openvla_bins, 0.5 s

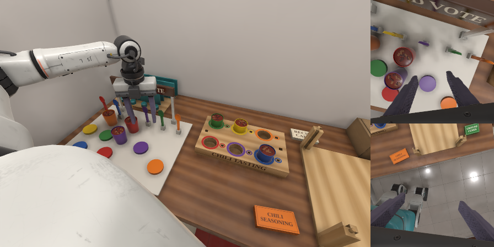R 340 159 32, 0 74 67, 74 46 -50, 128. L -160 -16 623, 1 74 67, 100 -6 5, 68. Base. Head 43 42. Camera 525, 0 -74 -67

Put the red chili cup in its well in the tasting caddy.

128 128 128 128 128 128 255 74 105 158 128 128 128 135 128 128 128 128 128
